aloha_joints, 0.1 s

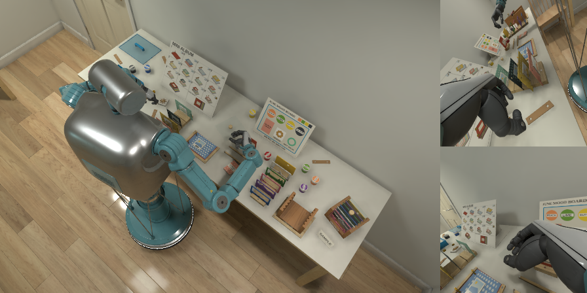R joints -15 45 15 98 104 -56 -4, 382 -332 988, 0 82 -57, 100 0 0, 11, tips 15 34 124, 21 60 126, 4 60 125. L joints 19 49 -36 110 68 -62 -37, 375 205 917, 0 4 -100, -34 94 3, 15, tips 17 -26 107, 17 -69 108, 6 -43 74. Torso joints 421. Base. Camera -405 -700 2438, 43 24 -87, 50 -86 1
[0.338, 0.854, -0.623, 1.920, 1.188, -1.085, -0.640, 0.16, 0.017, -0.026, 0.107, 0.017, -0.069, 0.108, 0.006, -0.043, 0.074, -0.256, 0.783, 0.259, 1.716, 1.819, -0.978, -0.075, 0.12, 0.015, 0.034, 0.124, 0.021, 0.060, 0.126, 0.004, 0.060, 0.125, 0.421, 0.000, 0.000, 0.000]

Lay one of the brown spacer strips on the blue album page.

[0.301, 0.817, -0.568, 1.906, 1.218, -1.113, -0.718, 0.16, 0.017, -0.026, 0.107, 0.017, -0.069, 0.108, 0.006, -0.043, 0.074, -0.256, 0.784, 0.260, 1.719, 1.819, -0.977, -0.072, 0.12, 0.015, 0.034, 0.124, 0.021, 0.060, 0.126, 0.004, 0.060, 0.125, 0.420, 0.000, 0.000, 0.000]
